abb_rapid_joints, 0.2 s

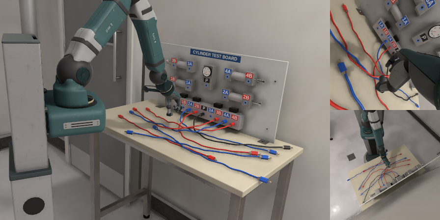R joints -19 33 126 -20 -14, 533 166 934, 12 -11 -99, 87 50 5, 20, tips 17 22 106, 17 71 108, 6 43 74. Torso joints 705. Base. Camera -114 -1030 1396, 42 85 -31, 90 -43 5
MoveAbsJ [-18.6,32.6,126.3,-19.5,-14.1], vmax, fine, tool0;
g_MoveTo 20.0;
Set_thumb [17.2,22.4,106.3];
Set_index [16.9,71.4,107.8];
Set_middle [6.1,43.3,74.0];
Set_torso [704.5];
Set_base [0.0,0.0,0.0];

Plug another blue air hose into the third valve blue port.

MoveAbsJ [-18.7,31.9,129.2,-23.2,-4.7], vmax, fine, tool0;
g_MoveTo 19.8;
Set_thumb [17.1,22.0,106.3];
Set_index [16.9,71.4,107.9];
Set_middle [6.6,43.2,73.5];
